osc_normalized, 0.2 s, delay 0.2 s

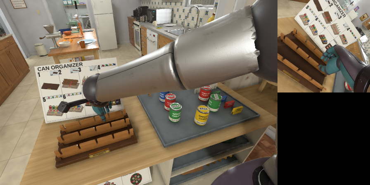R 476 419 135, 6 -7 -100, 99 15 5, 21, tips 15 29 124, 21 65 126, 4 65 125, -13 65 121, -27 68 110. Base. Camera 32 382 528, 79 -22 -57, -30 -95 -5

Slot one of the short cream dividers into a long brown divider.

[0.164, -0.295, 0.003, -0.015, -0.002, 0.001, 0.57, 0.000, 0.000, 0.000, 0.000, 0.000, 0.000, 0.000, 0.000, 0.000, 0.000, 0.000, 0.000, 0.000, 0.000, 0.000, 0.000, 0.000, 0.000]
